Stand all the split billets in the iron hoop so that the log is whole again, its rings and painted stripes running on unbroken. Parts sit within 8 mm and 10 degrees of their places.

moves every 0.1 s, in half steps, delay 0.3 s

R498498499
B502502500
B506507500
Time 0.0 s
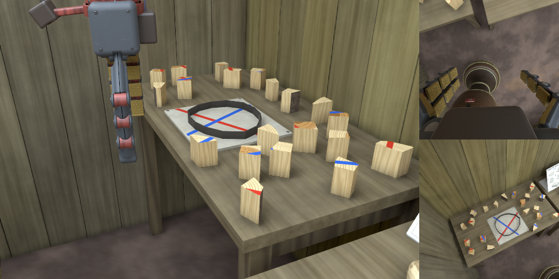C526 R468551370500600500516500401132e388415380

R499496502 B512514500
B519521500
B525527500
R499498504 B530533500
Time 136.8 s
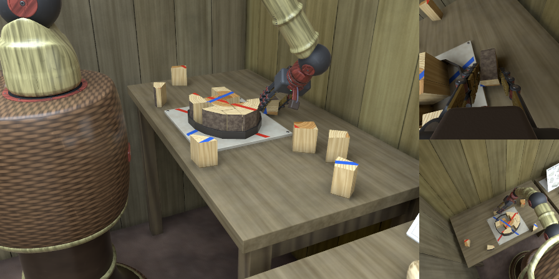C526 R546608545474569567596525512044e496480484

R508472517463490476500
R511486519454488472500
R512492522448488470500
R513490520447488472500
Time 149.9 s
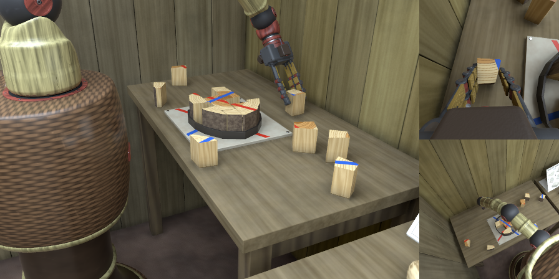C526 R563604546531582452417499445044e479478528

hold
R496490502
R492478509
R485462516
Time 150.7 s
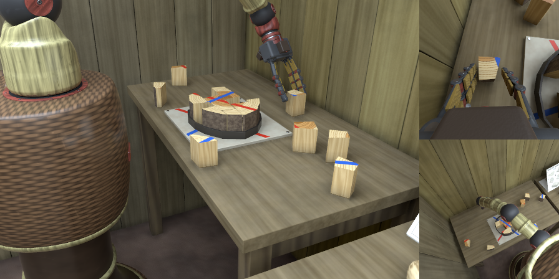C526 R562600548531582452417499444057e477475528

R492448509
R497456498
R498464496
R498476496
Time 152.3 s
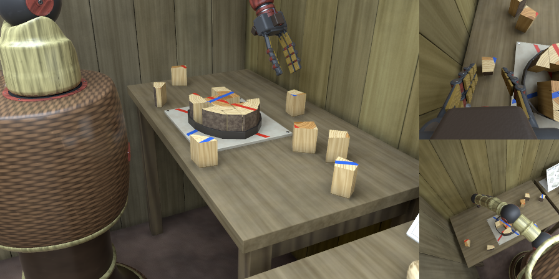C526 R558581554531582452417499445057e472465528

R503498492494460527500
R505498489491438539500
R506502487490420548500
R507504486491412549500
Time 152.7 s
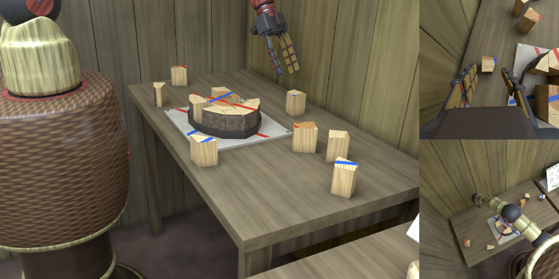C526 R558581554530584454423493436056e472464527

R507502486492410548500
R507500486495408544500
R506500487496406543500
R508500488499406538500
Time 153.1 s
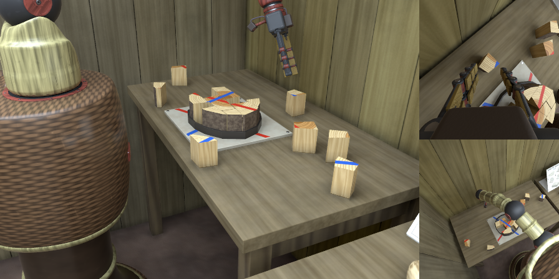C526 R560583552524591465478470407053e474460522

R508500488501406534500
R507502486503406531500
R508500488506406528500
R506500487507404526500
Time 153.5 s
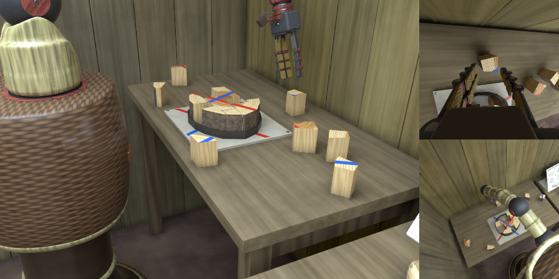C526 R562584549515596477551472418053e478458517

R506500487509402523500
R506502487511404519500
R507502490512414515500
R506506492511432509500
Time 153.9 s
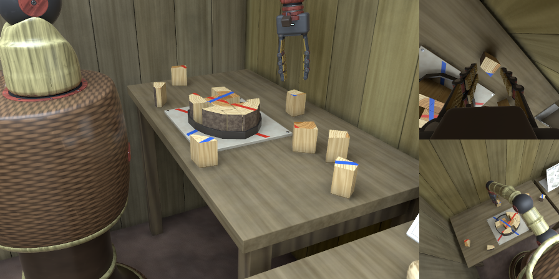C526 R564584547507599489595490471053e481457511

R502514494507464504500
R498518496
R497510498
R498500499
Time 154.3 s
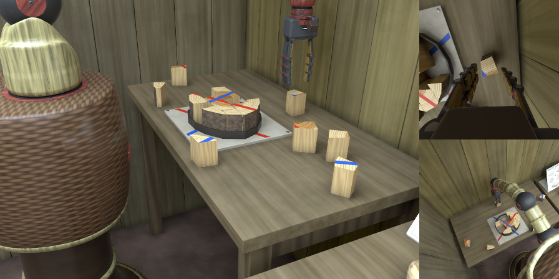C526 R565586545500600499596500527053e485458506

hold
hold
R497510498
R497524498
R497532498
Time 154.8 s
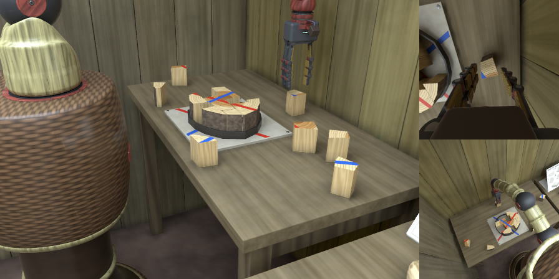C526 R565589545500600500596500528053e486460506

R499528497
R499522497
R497514498501498498485
R498504499
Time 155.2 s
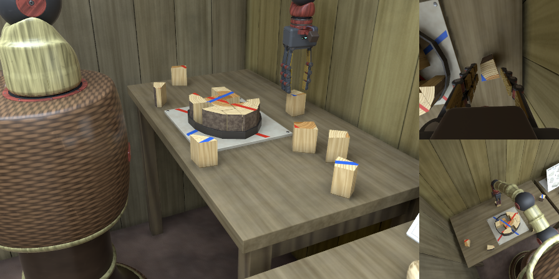C526 R565593545500600500596500528053e487463507

R498498499
hold
hold
hold
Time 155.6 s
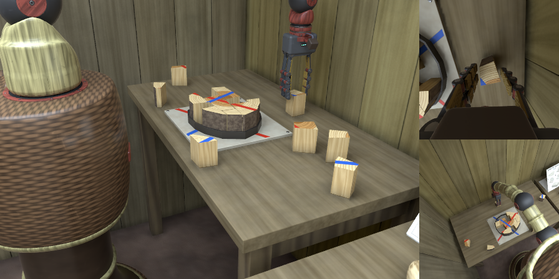C526 R565598545501600500596499529053e488465507

R498492499
R497472498
R495446497500506500500
R486418496500526500500
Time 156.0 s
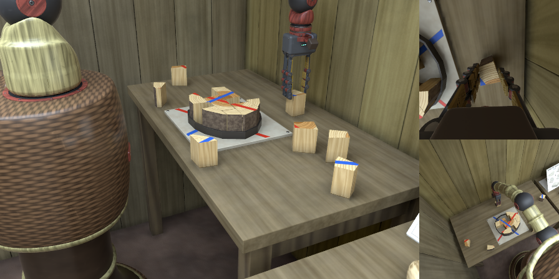C526 R565598545501600500596499528043e488465507

R474404495500552500500
R454408493500580500500
R436424491501600503500
R420448487501608503500
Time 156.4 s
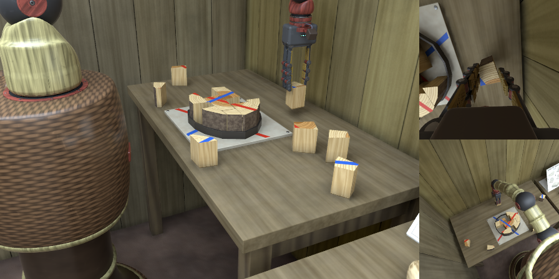C526 R564588545501600500598499520043e485458506

R409468485499610502500
R400486484499610502500
R400492484501604503500
R410500484501580503500
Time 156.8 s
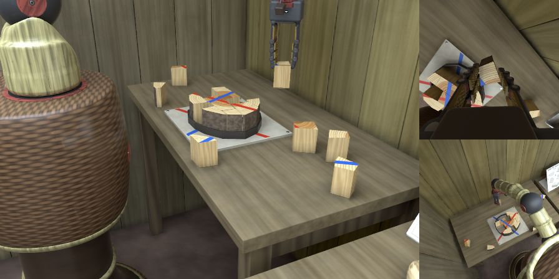C526 R551572544501600500589499454043e473443502

R427504487501552503500
R451514491499526502500
R473520494
R488516497
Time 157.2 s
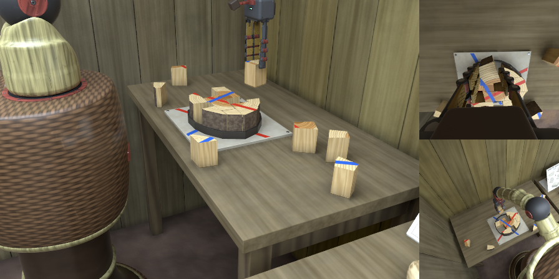C526 R531571541501600500536499407043e461433500

R497502498
hold
hold
R498506499
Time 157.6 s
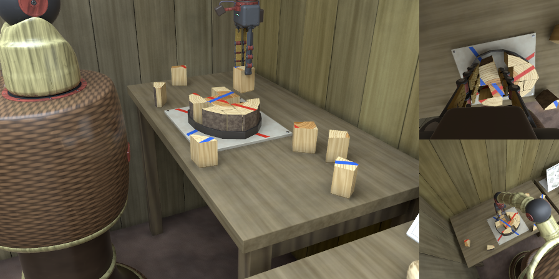C526 R524576540500600499525499403043e459433500

R498520499500498500500
R498538499
R498548499
R495546497
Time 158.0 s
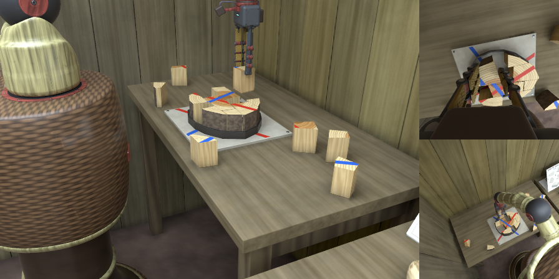C526 R524576540500600499525499403043e460433500

R493536496501500498500
R494528494
R498526496
R499524497
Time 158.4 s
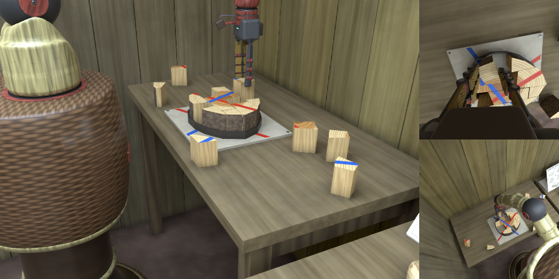C526 R524586541500600499525499403043e464438503

R498520499
R498510499
R498504499
hold
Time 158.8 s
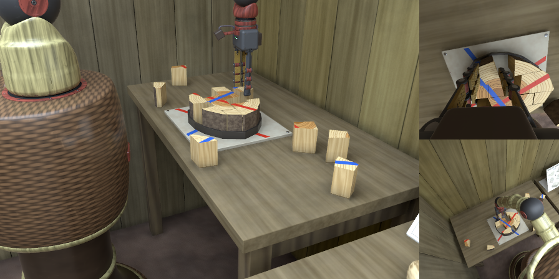C526 R523593540500600499525499403043e466442505

hold
hold
hold
R501498498
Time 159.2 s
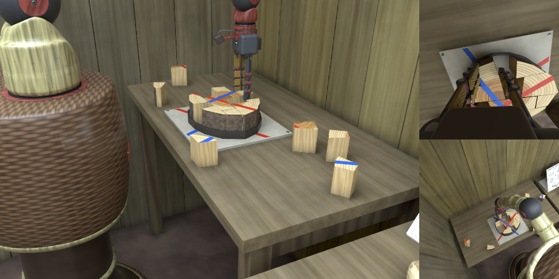C526 R523595540500600499525499403043e467443506

hold
hold
hold
R498498499500500500510
R498498499500500500505
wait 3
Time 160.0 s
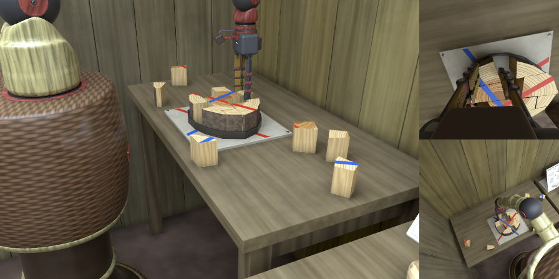C526 R523595540500600499525499403043e467443506

R498496496
R498484496
R498460496
R510444485500498500500
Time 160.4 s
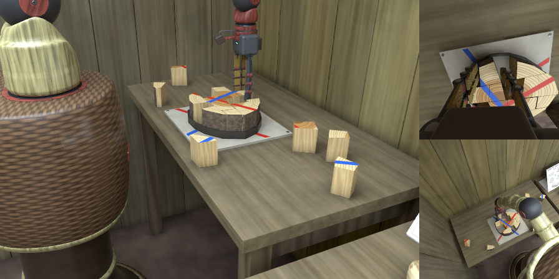C526 R523595541500600499525499403050e468444506

R525444462500494500500
R545460436500486500510
R559480419500474500500
R566496412500464500500
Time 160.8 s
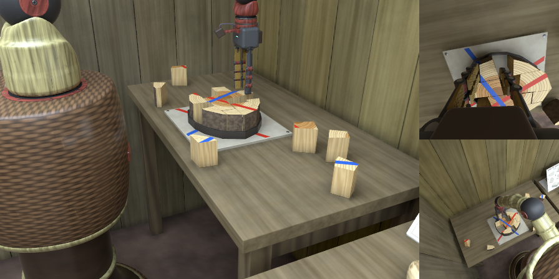C526 R524589539500600499526499403048e465440503

R567500410500460500500
R567498410500456500500
R565496409498456499500
R564498411498456499500
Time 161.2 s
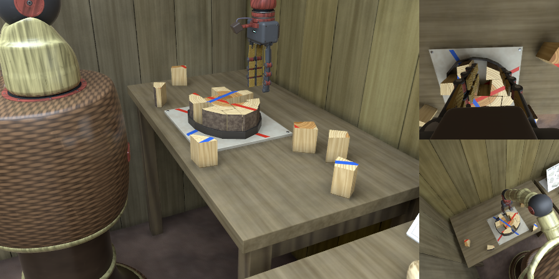C526 R536584524500600500543500410053e469438494

R564498411499456497500
R565498409499456497500
R567498410498456499500
R566500412498458499500
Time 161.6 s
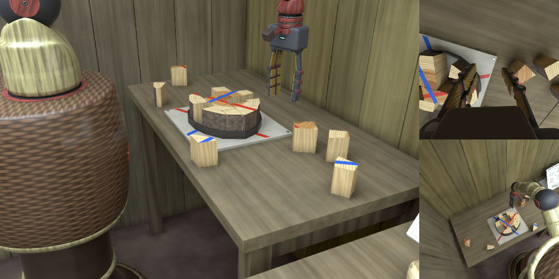C526 R550584504500600500570500428058e477441484

R565500413498462499500
R558498421499470497500
R548502431501482498500
R536508449499492497500
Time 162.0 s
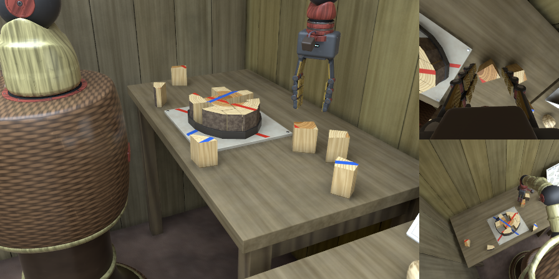C526 R564585485500600500589500454058e484447475

R521516468498496499500
R509516487
hold
R497498501
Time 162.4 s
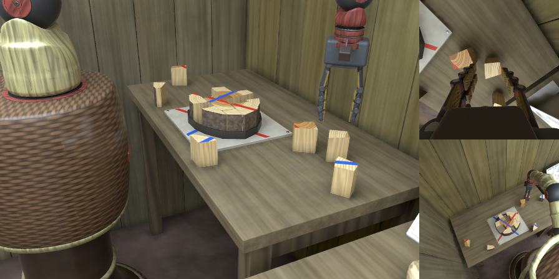C526 R575586470500600501595500468058e490453467

hold
hold
hold
hold
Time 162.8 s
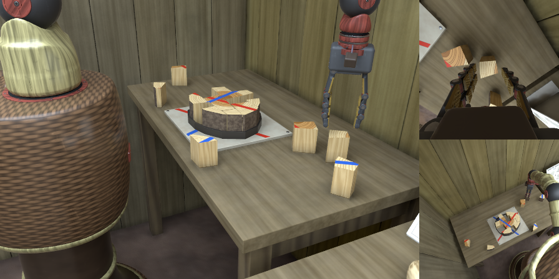C526 R576589468500600500595500469058e492455466

R497498501
hold
R497498501
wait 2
R499510502
R499522502
R497530501
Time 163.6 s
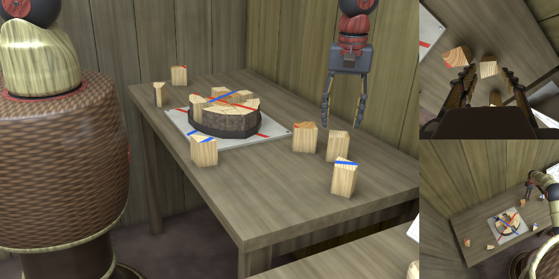C526 R576589469500600500595500469058e492455466

R500528500
R498522499
R498516499501500498485
hold
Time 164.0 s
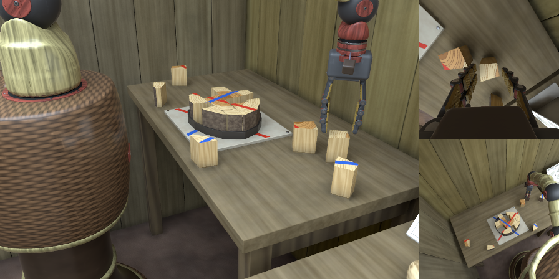C526 R576594469500600500595500469058e494458467

hold
hold
hold
hold
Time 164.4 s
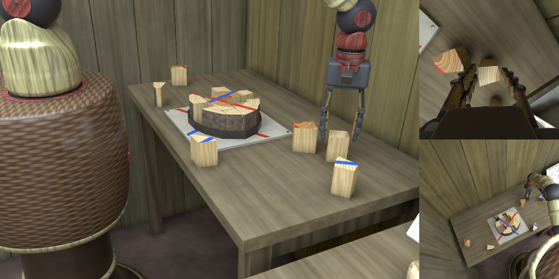C526 R576598469500600500595500469058e495460466

hold
hold
R498494499
R498476499
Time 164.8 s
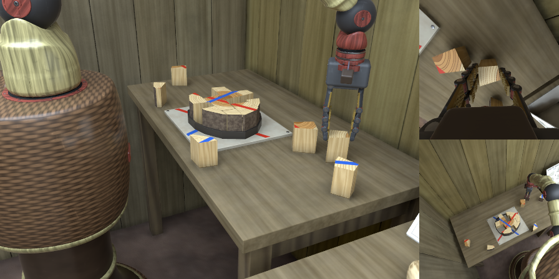C526 R576598469501600500595500469047e495460466

R497452501500502500500
R496424502500506500500
R491408506499516502500
R479408524499540502500
R463420545500564500500
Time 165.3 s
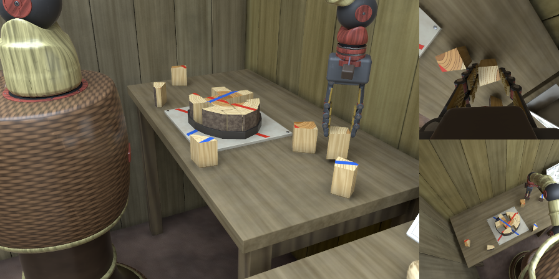C526 R576593469501600500595499469047e493457466

R450444561500584500500
R442464569501596503500
R437482573501602503500
R437490576502602501500
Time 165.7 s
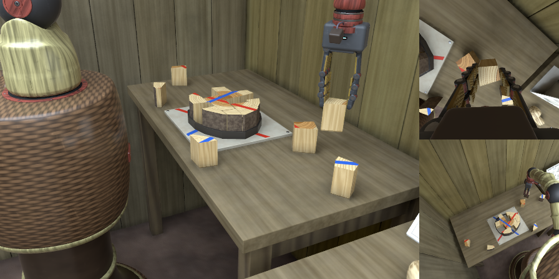C526 R572576474501600500582499443047e485445469

R437494576502600501500
R436496575502602501500
R437496573502602501500
R437496573502602501500
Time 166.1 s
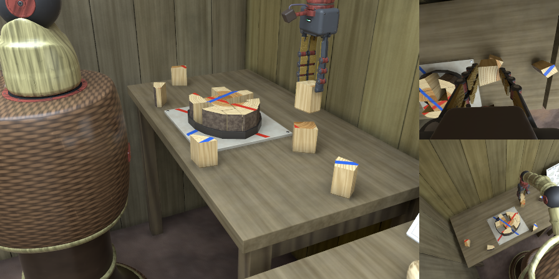C526 R560571490501600499523499403047e476438476

R439496574502602501500
R437498576502600501500
R437498573502588501500
R441496571501574498500
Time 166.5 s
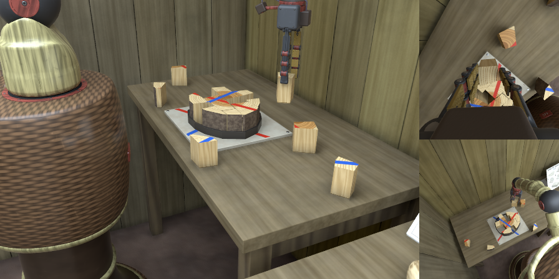C526 R547571507500600499450499413047e469434484

R447500561500550500500
R456508548502528501500
R473516530
R486518514
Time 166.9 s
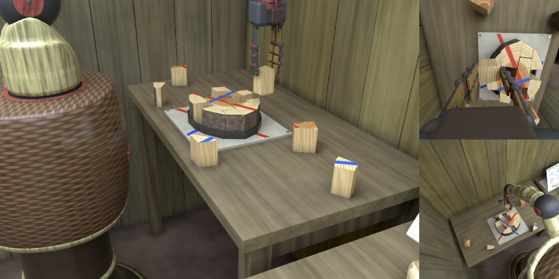C526 R534571523500600499408500461047e462432491

R495510504
R498502499
hold
hold
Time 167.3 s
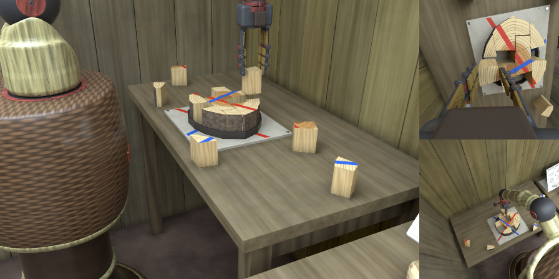C526 R528575531500600499404499473047e461433495

hold
hold
R498494496
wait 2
R499496497
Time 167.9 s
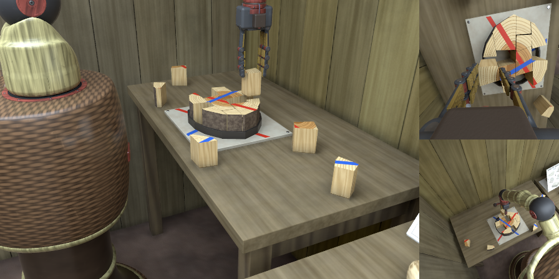C526 R528575532500600499404499473047e461433496

hold
hold
R498500496
R498504496500502500500
R498508496
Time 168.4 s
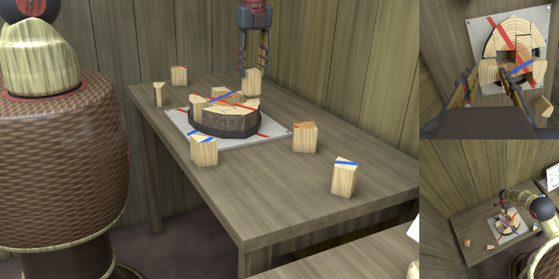C526 R528575531500600499404499473047e461433495

R499510497500500500500
hold
hold
hold
